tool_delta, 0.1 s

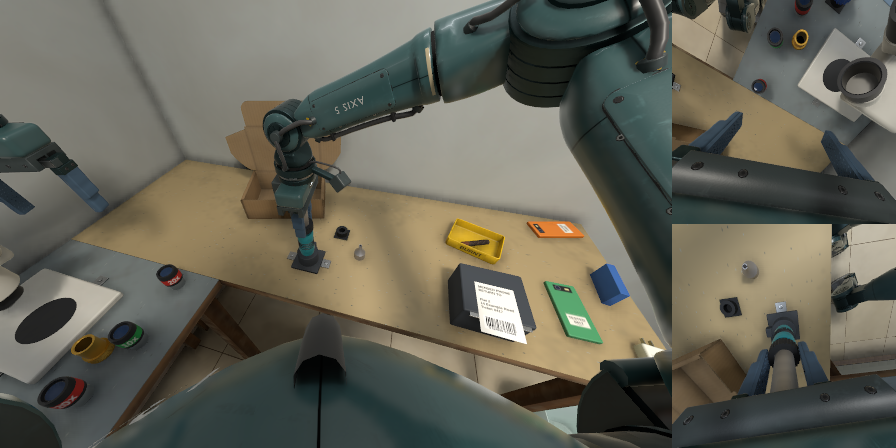R -69 346 337, 0 100 0, -18 0 -98, 39. L -449 237 276, 0 100 0, -100 0 -5, 110. Base. Head -3 46. Camera 480, 0 72 70, 100 0 0

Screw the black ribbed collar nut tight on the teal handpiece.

R500501500499500500496 B500500500
